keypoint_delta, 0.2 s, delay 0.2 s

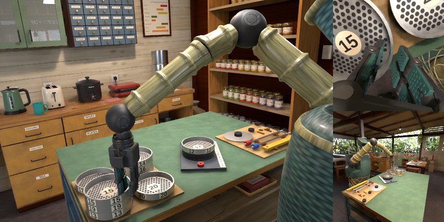R -147 441 690, 0 100 0, 97 0 -24, 24. Camera 529, -2 27 96, 100 6 0

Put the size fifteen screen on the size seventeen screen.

R500500499523500496477500507
